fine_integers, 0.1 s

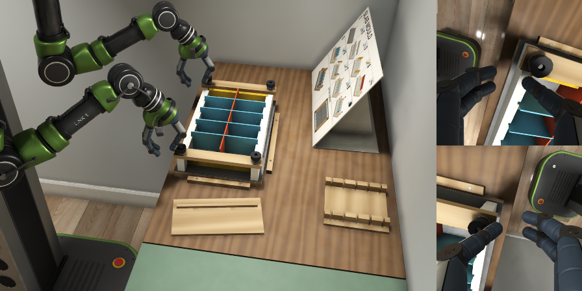R 414 29 959, 5 2 -100, -95 -31 -5, 25, tips 0 -17 143, 12 25 147, -12 24 147. L 427 363 962, 5 1 -100, 98 20 5, 33, tips 0 25 145, 12 -24 146, -12 -25 146. Base. Camera 731 -962 1833, -13 75 -64, 99 17 0
41389,2914,95894,-25071,18195,-409,2471,0,-1725,14336,1151,2471,14697,-1152,2440,14681,42710,36295,96235,19723,24058,664,3266,0,2522,14516,1152,-2432,14628,-1151,-2475,14641,0,0,0

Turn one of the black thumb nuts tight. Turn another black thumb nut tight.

43687,4930,95988,-25265,17933,-395,2718,0,-1958,14371,1152,2481,14691,-1152,2450,14675,41273,39062,96001,19694,24025,571,3246,0,2489,14508,1151,-2443,14622,-1151,-2418,14632,-59,97,19
